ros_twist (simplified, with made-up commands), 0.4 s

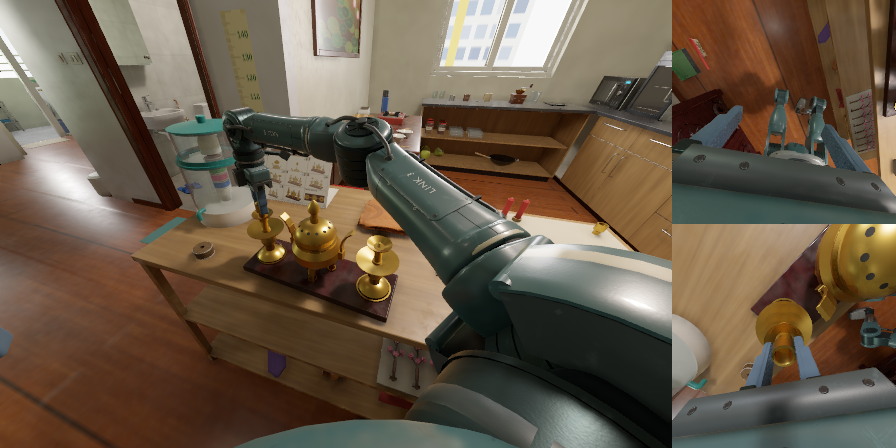R 633 -203 201, 0 0 -100, -100 1 0, 29. L 312 160 356, 0 0 -100, 0 -100 0, 110. Base. Head -37 36. Camera 97 -52 518, 65 -49 -59, -60 -80 0

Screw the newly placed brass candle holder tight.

right_twist: {linear: {x: 0.000, y: -0.003, z: 0.015}, angular: {x: 0.00, y: -0.01, z: 0.07}}
right_gripper: {position: 0.019}
left_twist: {linear: {x: 0.000, y: 0.000, z: 0.000}, angular: {x: 0.00, y: 0.00, z: 0.00}}
left_gripper: {position: 0.110}
cmd_vel: {linear: {x: 0.000, y: 0.000}, angular: {z: 0.000}}
head: {pan: 0.00, tilt: 0.00}
